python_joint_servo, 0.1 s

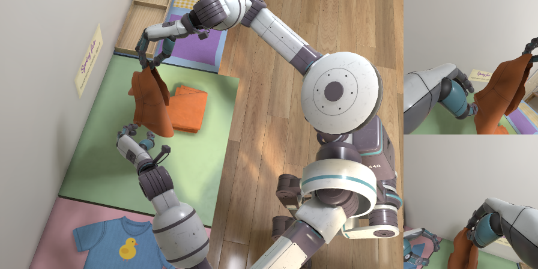R joints 133 37 -54 107 67 -86 72, 757 -24 1271, 23 43 -87, 97 -1 25, 0, tips 22 54 150, 31 71 154, 6 68 152. L joints 98 57 -41 112 90 -51 61, 755 125 1097, -4 -85 -53, -99 9 -8, 32, tips 21 -32 153, 30 -84 155, 6 -84 155. Torso joints 284. Base. Camera 481 874 2389, 5 -52 -85, -98 -19 6
right.servo_j([2.317, 0.643, -0.946, 1.871, 1.161, -1.495, 1.252])
right.gripper.move(0.000)
right.move_thumb(0.022, 0.054, 0.150)
right.move_index(0.031, 0.071, 0.154)
right.move_middle(0.006, 0.068, 0.152)
left.servo_j([1.705, 0.989, -0.715, 1.959, 1.567, -0.882, 1.056])
left.gripper.move(0.032)
left.move_thumb(0.021, -0.032, 0.153)
left.move_index(0.030, -0.084, 0.155)
left.move_middle(0.006, -0.084, 0.155)
torso.move(0.284)
base.move(0.000, 0.000, 0.000)

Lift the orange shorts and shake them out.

right.move_thumb(0.025, 0.073, 0.141)
right.move_index(0.029, 0.052, 0.146)
right.move_middle(0.007, 0.064, 0.150)
left.servo_j([1.706, 1.004, -0.697, 1.946, 1.603, -0.895, 1.029])
left.gripper.move(0.038)
left.move_thumb(0.021, -0.028, 0.153)
left.move_index(0.030, -0.088, 0.155)
left.move_middle(0.006, -0.088, 0.155)
